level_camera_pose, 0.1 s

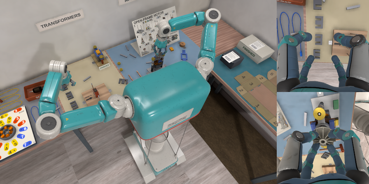R 153 943 932, -4 100 0, -40 -1 -92, 29, tips 0 -21 124, 22 0 122, 0 22 123, -19 0 128. L -417 898 638, -18 95 26, 23 -22 95, 60, tips 0 37 123, 37 0 123, 0 -37 123, -37 0 123. Base. Camera 1128, 1 84 54, 100 -1 0
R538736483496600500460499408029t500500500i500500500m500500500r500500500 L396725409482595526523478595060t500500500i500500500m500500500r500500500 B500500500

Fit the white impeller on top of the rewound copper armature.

R539736483489599502461497408014t500512495i489500496m500488495r526500487 Lt500501501
